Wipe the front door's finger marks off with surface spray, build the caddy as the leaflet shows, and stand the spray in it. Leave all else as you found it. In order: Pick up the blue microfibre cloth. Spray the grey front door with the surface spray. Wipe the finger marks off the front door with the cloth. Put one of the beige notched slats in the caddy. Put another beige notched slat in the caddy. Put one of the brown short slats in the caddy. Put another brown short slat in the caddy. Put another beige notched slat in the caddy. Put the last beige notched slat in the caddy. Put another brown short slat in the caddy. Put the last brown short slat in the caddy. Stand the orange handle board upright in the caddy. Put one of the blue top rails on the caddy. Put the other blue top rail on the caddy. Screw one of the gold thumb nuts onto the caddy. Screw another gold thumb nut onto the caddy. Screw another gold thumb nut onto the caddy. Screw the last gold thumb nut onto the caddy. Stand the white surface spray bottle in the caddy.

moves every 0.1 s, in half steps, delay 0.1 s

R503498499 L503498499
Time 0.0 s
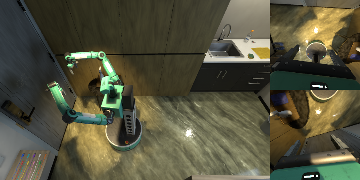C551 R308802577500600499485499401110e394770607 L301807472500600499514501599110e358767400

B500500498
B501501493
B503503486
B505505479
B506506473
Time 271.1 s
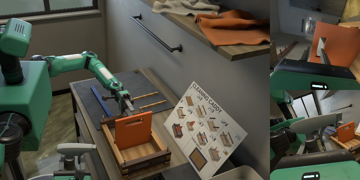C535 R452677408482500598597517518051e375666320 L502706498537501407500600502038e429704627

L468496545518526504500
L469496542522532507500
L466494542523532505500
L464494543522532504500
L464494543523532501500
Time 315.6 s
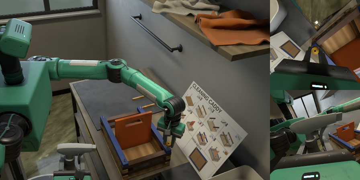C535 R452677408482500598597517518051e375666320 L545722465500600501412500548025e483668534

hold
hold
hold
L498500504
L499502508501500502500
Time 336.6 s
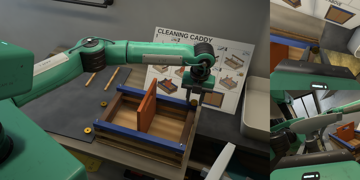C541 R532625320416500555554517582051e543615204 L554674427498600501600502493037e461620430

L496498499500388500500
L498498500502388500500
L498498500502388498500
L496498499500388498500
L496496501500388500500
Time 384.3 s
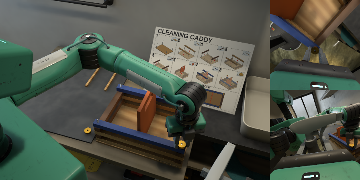C541 R532625320416500555554517582051e543614204 L536675378499600501600501496027e461617431

L498498502500612500500
L498498502500612500500
L498498502500612500500
L498498502498610500500
L498498502498612500500
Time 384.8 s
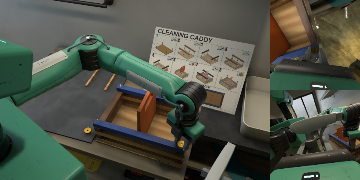C541 R532625320416500555554517582051e543614204 L536675378499600501548501412027e460618431

L498498502498610500500
L498498502498612498500
L498498502498604498510
L498498502498566500500
hold
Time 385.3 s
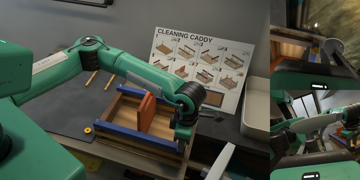C541 R532625320416500555554517582051e543614204 L536675378499600500462500407037e460619431

L496498497500504500500
L496498497500494498500
L496498499500454500500
L498498502500412500500
L498498500502394500500
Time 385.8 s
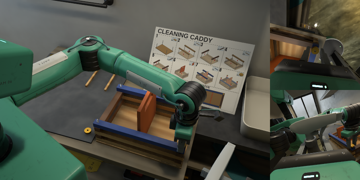C541 R532625320416500555554517582051e543614204 L536675378499600500491500400037e460619431

L496498499502388500500
L496498499500388500500
L496498499500388500500
L498496500500390500500
L498496500502390500500
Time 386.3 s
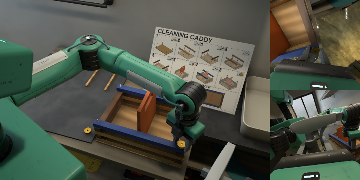C541 R532625320416500555554517582051e543614204 L536675378499600501581501441037e460618431

L498498500502390500500
L496498499502386500500
L496498499500388498500
L496498499500388498500
L496498501502388500500
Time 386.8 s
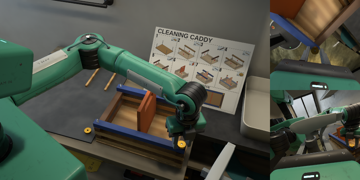C541 R532625320416500555554517582051e543614204 L536675378499600501592501539037e460616431

L498498502502388500500
L498498500500388500500
L496498499500390500500
L496498499502388500500
L496498499502388500500
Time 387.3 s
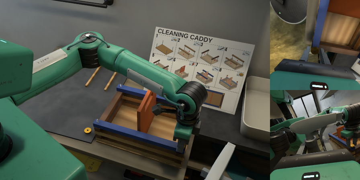C541 R532625320416500555554517582051e543614204 L536675378498600501515499599037e461615430

L498498498500388500500
L498498500500388500500
L496498499502388500500
L496498501502388500500
L496498499502390500500
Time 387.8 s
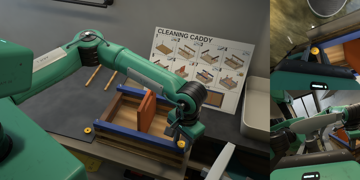C541 R532625320416500555554517582051e543614204 L536675378498600500422499563037e460613430

L498498500502390500500
L498498500500390500500
L498496500500388500500
L496496499502388500500
L496498499502396500500
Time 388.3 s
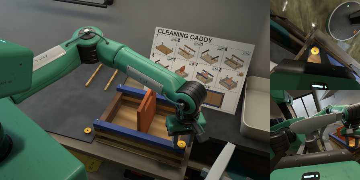C541 R532625320416500555554517582051e543614204 L536675378499600500406499466037e460610430

L498498500500434500500
L498498500500476500500
hold
L496498499500500500463
hold
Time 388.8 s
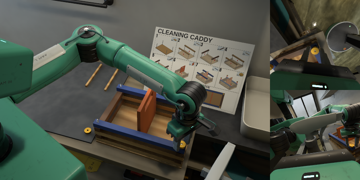C541 R532625320416500555554517582051e543614204 L536675378499600500420499440027e460609430

hold
hold
hold
hold
hold
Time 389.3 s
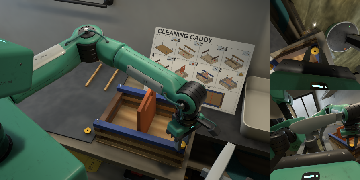C541 R532625320416500555554517582051e543614204 L536675378499600500420499440027e460609430

hold
L496498501
hold
hold
L496498501500546500500
L496498501500592500500
